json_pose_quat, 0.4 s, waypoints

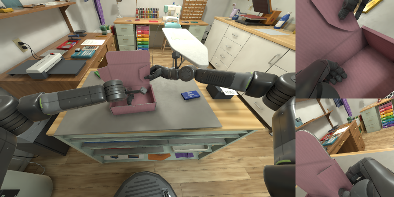R 610 -84 140, 0 88 -47, 100 0 -1, 2, tips 15 41 122, 20 57 125, 4 58 124, -13 59 121, -27 57 109. L 532 12 27, 1 -9 -100, -99 11 -2, 59, tips 15 -10 124, 21 -84 125, 4 -83 125, -13 -85 121, -27 -87 109. Base. Head -9 39. Camera 154 -15 467, 66 -12 -74, -16 -99 2
{"right": {"position": [0.610, -0.084, 0.140], "rotation": [0.365, -0.609, -0.604, -0.363], "gripper": 0.002, "thumb": [0.015, 0.041, 0.122], "index": [0.020, 0.057, 0.125], "middle": [0.004, 0.058, 0.124], "ring": [-0.013, 0.059, 0.121], "little": [-0.027, 0.057, 0.109]}, "left": {"position": [0.532, 0.012, 0.027], "rotation": [0.027, 0.667, -0.743, 0.038], "gripper": 0.059, "thumb": [0.015, -0.010, 0.124], "index": [0.021, -0.084, 0.125], "middle": [0.004, -0.083, 0.125], "ring": [-0.013, -0.085, 0.121], "little": [-0.027, -0.087, 0.109]}, "base": [0.000, 0.000, 0.000], "head": [-0.159, 0.677]}

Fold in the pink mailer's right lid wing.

{"right": {"position": [0.607, -0.090, 0.140], "rotation": [0.364, -0.610, -0.603, -0.362], "gripper": 0.000, "thumb": [0.015, 0.040, 0.122], "index": [0.021, 0.058, 0.125], "middle": [0.004, 0.059, 0.124], "ring": [-0.013, 0.060, 0.121], "little": [-0.028, 0.057, 0.109]}, "left": {"position": [0.531, 0.014, 0.015], "rotation": [0.035, 0.667, -0.743, 0.032], "gripper": 0.064, "index": [0.021, -0.083, 0.125], "middle": [0.005, -0.095, 0.127], "ring": [-0.012, -0.084, 0.121]}, "base": [0.000, 0.000, 0.001]}
